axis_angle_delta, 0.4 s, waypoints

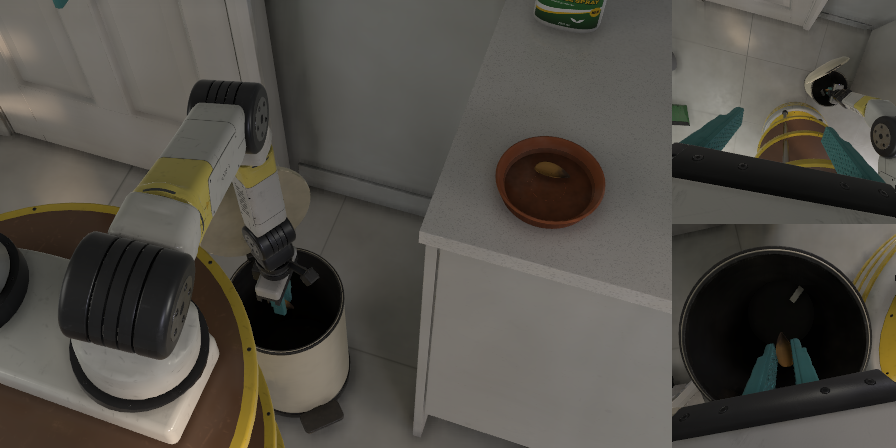R 475 -98 350, 0 1 -100, -100 -5 0, 21. L 468 212 1106, 0 0 -100, 0 -100 0, 110. Camera -260 -567 1936, 50 23 -84, 35 -94 -5

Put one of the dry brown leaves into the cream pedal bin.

right position: 0.1 0.0 0.0; rotation: 0.07 -1.00 0.02 0.2; gripper: 3.6
